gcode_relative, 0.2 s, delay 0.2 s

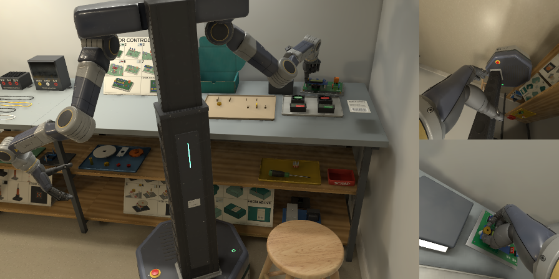R 295 -727 865, 2 0 -100, 80 -60 2, 11, tips 16 30 125, 15 66 125, 7 45 70, -10 42 62, -22 41 55. L 25 425 748, 26 -89 -38, 48 -23 85, 96, tips 15 12 123, 21 -106 124, 4 -106 125, -13 -107 122, -28 -104 102. Base. Camera -1228 220 1545, 83 -24 -50, -30 -95 -6

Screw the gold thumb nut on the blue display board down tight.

T1 G91 G1 X0.0 Y0.0 Z0.0 A0.0 B0.0 C0.0 S4.2
T1 M100 (thumb) -8.0 5.6 0.0
T1 M100 (index) 7.6 -4.8 0.1
